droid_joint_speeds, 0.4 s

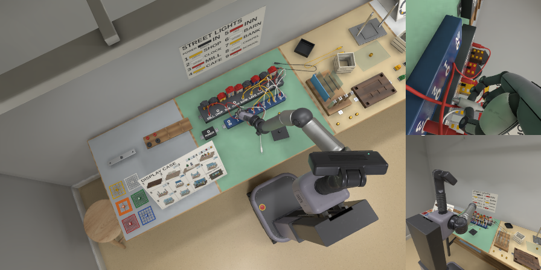R joints 100 -11 19 83 1 53 -75, 614 48 70, 78 -27 -57, 46 86 22, 1, tips 14 28 90, 19 46 91, 5 38 52, -8 36 46. Torso joints 821. Base. Camera 112 383 1687, 28 -4 -96, -44 -89 -9

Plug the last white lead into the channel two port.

[-0.17, -0.05, -0.05, -0.14, -0.02, 0.15, -0.01, 1.00, 0.000, 0.000, 0.000, 0.000, 0.000, 0.000, 0.000, 0.000, 0.000, 0.000, 0.000, 0.000, 0.000, 0.000, 0.000, 0.000]
